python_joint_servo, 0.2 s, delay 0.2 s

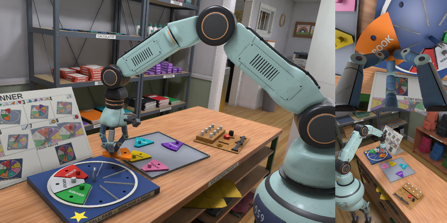R joints 31 44 79 4 52 -53, 507 -307 101, 0 0 -100, 94 34 0, 9, tips 0 -13 146, 11 6 146, -11 6 146. Torso joints 306. Base. Camera 570 582 502, -26 -93 -27, -97 24 10
arm.servo_j([0.537, 0.767, 1.373, 0.064, 0.914, -0.921])
arm.gripper.move(0.009)
arm.move_thumb(0.000, -0.013, 0.146)
arm.move_index(0.011, 0.006, 0.146)
arm.move_middle(-0.011, 0.006, 0.146)
torso.move(0.306)
base.move(0.000, 0.000, 0.000)

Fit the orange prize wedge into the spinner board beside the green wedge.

arm.servo_j([0.478, 0.734, 1.403, 0.061, 0.914, -0.547])
arm.gripper.move(0.000)
arm.move_thumb(0.000, -0.005, 0.142)
arm.move_index(-0.001, 0.000, 0.138)
arm.move_middle(0.001, -0.001, 0.139)
